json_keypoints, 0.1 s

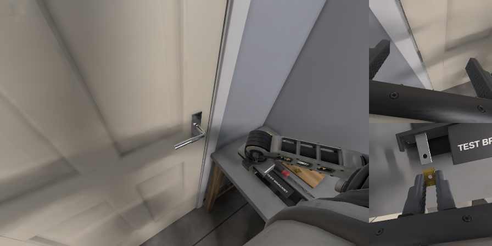R 260 -412 867, 2 -35 -94, -100 -8 0, 15. L 222 445 1327, 83 -15 -54, -34 -90 -28, 110. Base. Head -26 41. Camera 116 -37 1365, 68 -33 -66, -44 -90 0
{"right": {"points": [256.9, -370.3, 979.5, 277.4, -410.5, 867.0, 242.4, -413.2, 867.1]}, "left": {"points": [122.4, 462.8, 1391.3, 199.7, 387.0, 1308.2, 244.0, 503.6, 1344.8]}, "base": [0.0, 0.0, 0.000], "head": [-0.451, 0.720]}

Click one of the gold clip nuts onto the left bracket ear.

{"right": {"points": [256.5, -373.4, 979.5, 269.5, -414.3, 867.0, 249.5, -415.8, 867.0]}, "left": {"points": [122.2, 462.7, 1391.4, 199.6, 386.9, 1308.3, 243.9, 503.5, 1344.9]}, "base": [-0.1, 0.0, 0.000], "head": [-0.449, 0.719]}
